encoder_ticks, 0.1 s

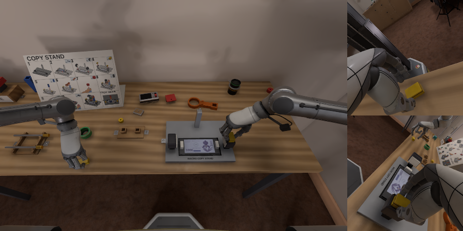R joints 44 75 -63 125 100 -46 -45, 466 -242 109, -1 2 -100, -2 100 2, 18, tips 16 34 134, 26 68 135, 8 68 134, -11 46 60. L joints 46 75 -72 113 107 -84 -121, 395 393 46, 0 -1 -100, 95 31 -1, 43, tips 14 -21 134, 26 -81 135, 7 -80 135, -11 -43 71. Torso joints 784. Base. Head 0 52. Camera 126 1 676, 62 0 -78, 0 -100 0
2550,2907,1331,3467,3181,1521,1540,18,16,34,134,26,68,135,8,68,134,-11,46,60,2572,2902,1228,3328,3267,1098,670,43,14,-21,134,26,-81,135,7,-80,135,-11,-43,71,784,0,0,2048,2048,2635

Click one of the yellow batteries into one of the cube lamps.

2550,2909,1333,3471,3180,1520,1542,3,19,62,123,24,55,130,6,56,129,-11,46,60,2573,2904,1229,3330,3268,1097,671,43,14,-21,134,25,-81,135,7,-80,135,-11,-43,72,783,0,0,2048,2048,2635
